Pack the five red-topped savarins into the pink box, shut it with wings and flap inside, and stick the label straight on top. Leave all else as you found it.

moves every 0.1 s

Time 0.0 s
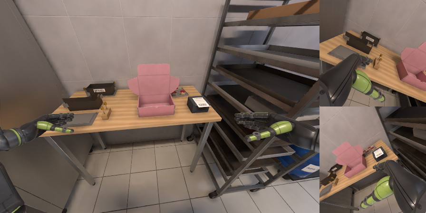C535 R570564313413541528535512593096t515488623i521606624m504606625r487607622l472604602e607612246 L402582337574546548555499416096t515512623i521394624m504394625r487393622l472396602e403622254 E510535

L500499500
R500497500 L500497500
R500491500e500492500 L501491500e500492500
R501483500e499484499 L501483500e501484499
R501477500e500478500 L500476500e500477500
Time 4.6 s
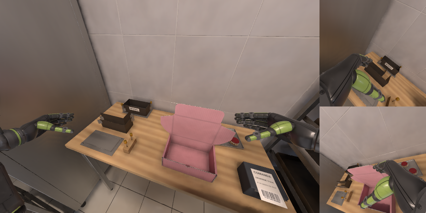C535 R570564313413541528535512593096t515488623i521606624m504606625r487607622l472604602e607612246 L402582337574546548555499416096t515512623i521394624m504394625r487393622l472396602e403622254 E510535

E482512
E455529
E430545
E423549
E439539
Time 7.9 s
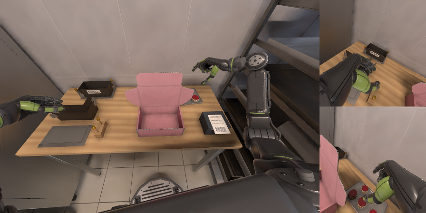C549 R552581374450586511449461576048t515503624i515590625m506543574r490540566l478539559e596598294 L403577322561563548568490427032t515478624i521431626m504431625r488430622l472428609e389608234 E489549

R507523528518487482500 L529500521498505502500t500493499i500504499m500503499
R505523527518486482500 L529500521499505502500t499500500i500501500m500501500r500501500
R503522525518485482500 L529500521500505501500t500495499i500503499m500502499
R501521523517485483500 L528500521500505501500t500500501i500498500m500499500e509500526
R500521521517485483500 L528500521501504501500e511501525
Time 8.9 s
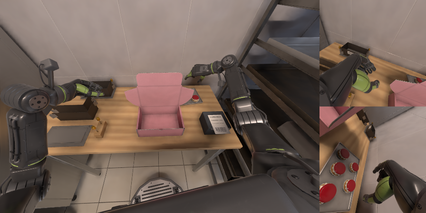C549 R554605399490587549401485507048t515503624i515590625m506543574r490540566l478539559e587589306 L433580345565565539555495417029t515475624i521431625m504432625r488431622l472429609e396606257 E489549

R497524514513485485500 L527502519503504501500
R498530511510488488500 L527502519503504501500
R498530506507492493500 L524502516503503501500
R499524502 L519501513503503500500
R500515499501499499500 L511501507
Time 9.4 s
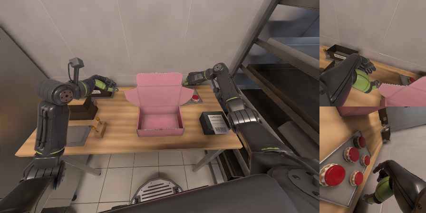C549 R553620404494581558401499490048t515503624i515590625m506543574r490540566l478539559e582590308 L446582354567564538549500413029t515475624i521431625m504432625r488431622l472429609e404607265 E489549

L504499502
R499500498
hold
hold
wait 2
R499497498 L499499498
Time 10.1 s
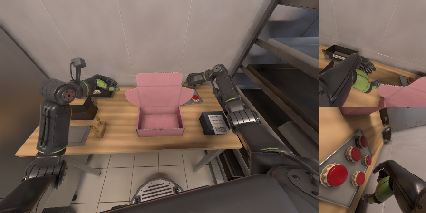C549 R553621404494581558401500490048t515503624i515590625m506543574r490540566l478539559e582590308 L446582354567564538549500413029t515475624i521431625m504432625r488431622l472429609e405607266 E489549

hold
R500497498 L499498498
R500498498
hold
R500500498t500506500i500495500
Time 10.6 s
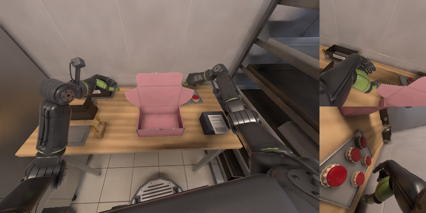C549 R553620404494581558401500490048t515503624i515590625m506543574r490540566l478539559e582590308 L446581354567564538550500413029t515475624i521431625m504432625r488431622l472429609e404607266 E489549

R499504498
R498509497i500495500
R498514497t499505500i500495500
R498517497i500495500
R499518498t500504500i500495500
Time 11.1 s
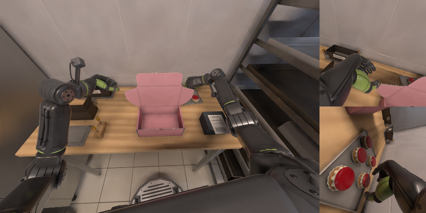C549 R552628403494581558401500490036t515511624i515581625m506543574r490540566l478539559e582593307 L446581354567564538550500413029t515475624i521431625m504432625r488431622l472429609e405607266 E489549

R500517498t500503500i500495500
R500513499t500503500i500495500
R499510499t500503500i501500500
R499504499t500504500i500502500
Rt501501500i500498500
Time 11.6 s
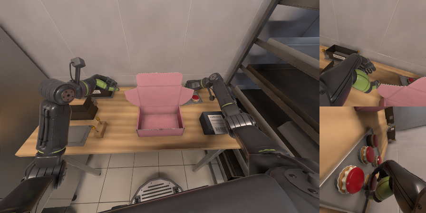C549 R552633403494581558401500490031t514515624i515579625m506543574r490540566l478539559e580594306 L446581354567564538550500413029t515475624i521431625m504432625r488431622l472429609e405607266 E489549

Rt501505500i500492500m500500498r500501498l501500499
Ri501491499m500500497r500500497l501500497
Rt501507499m500500497
Rt501508499i501493499m500500497r500500497
Rm500500497r500500497l500500498
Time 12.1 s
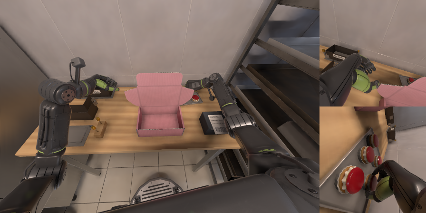C549 R552633403494581558401500490029t515516624i515576625m506544570r490540563l479539556e580594306 L446581354567564538549500413029t515475624i521431625m504432625r488431622l472429609e405607266 E489549

Rt500507499m500500497l500500498
R500496498m500500497r500500497l500501498
R499487498
R500476497m500500497r500501498l500501498
R501464494501501502500
